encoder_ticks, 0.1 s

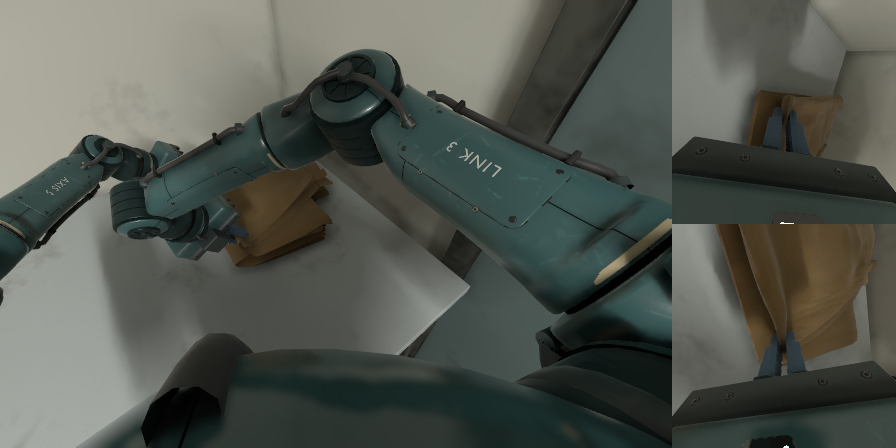R joints 93 -12 -119 68 79 -86 65, 506 26 878, 35 -43 -83, 22 -83 52, 9. L joints 71 14 -73 33 -73 49 -158, 708 86 874, 39 -60 -70, 18 -70 69, 8. Torso joints 394. Base. Head -20 49. Camera 103 -27 1319, 62 -23 -75, -34 -94 0
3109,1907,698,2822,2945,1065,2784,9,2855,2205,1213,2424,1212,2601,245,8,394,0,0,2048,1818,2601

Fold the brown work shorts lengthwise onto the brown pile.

3109,1903,696,2823,2942,1064,2790,6,2854,2208,1212,2428,1210,2601,246,6,394,0,0,2048,1819,2600
